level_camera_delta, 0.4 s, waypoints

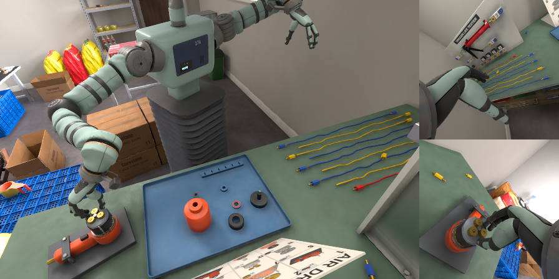R -373 482 312, -2 100 2, -88 -1 -47, 26, tips 13 18 104, 20 57 105, 5 57 105. L 309 247 813, 0 100 0, -68 0 74, 81, tips 13 10 103, 18 -89 104, 3 -90 105. Base. Camera 609, -6 64 77, 100 10 0

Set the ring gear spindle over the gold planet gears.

R500481500500500500498t500502500i500501500m500500500 L500500500 B500500500
